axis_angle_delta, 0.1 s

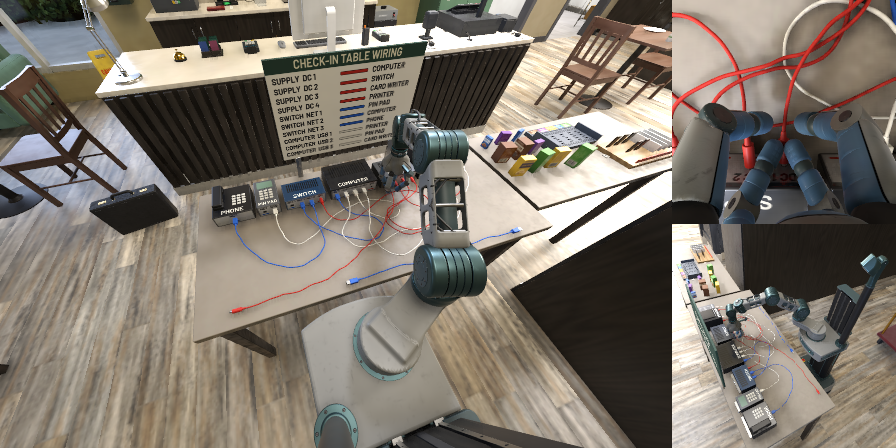R 601 -287 45, -5 0 -100, 70 72 -3, 23, tips 0 -28 158, 28 0 158, 0 14 159, -14 0 159. Base. Head -17 54. Camera 9 141 720, 56 -17 -81, -30 -95 0

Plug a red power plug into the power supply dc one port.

position: 0.0 0.1 0.0; rotation: -0.17 -0.98 0.04 0.3; gripper: 2.5; thumb: 0.0 -0.2 0.0; index: 0.2 0.0 0.0; middle: 0.0 0.2 0.0; ring: -0.2 0.0 0.0
base: 0.0 0.0 0.0
head: 0.1 0.0
